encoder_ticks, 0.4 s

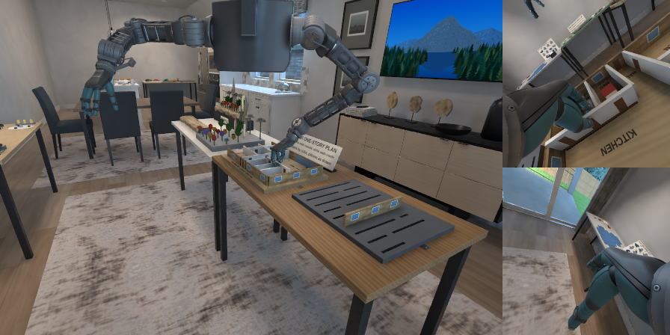R joints 78 110 -96 128 -115 40 -151, 391 -471 1207, 0 0 -100, 100 -1 0, 96, tips 15 -12 123, 21 106 124, 4 106 125, -13 107 122. L joints -32 57 -72 113 -74 -32 78, -16 139 895, 8 -3 -100, -57 82 -7, 3, tips 15 -39 125, 24 -57 125, 5 -56 125, -11 -43 56. Torso joints 617. Base. Camera 1232 196 1366, -92 -14 -37, -16 99 2
2938,3302,951,3502,735,2498,332,96,15,-12,123,21,106,124,4,106,125,-13,107,122,1689,2696,1226,3336,1211,1683,2931,3,15,-39,125,24,-57,125,5,-56,125,-11,-43,56,617,0,0,2048

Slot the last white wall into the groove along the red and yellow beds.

2938,3302,951,3502,735,2498,331,96,15,-12,123,21,106,124,4,106,125,-13,107,122,1692,2684,1227,3316,1200,1688,2942,0,17,-57,118,22,-49,122,5,-47,121,-11,-43,56,617,0,0,2048
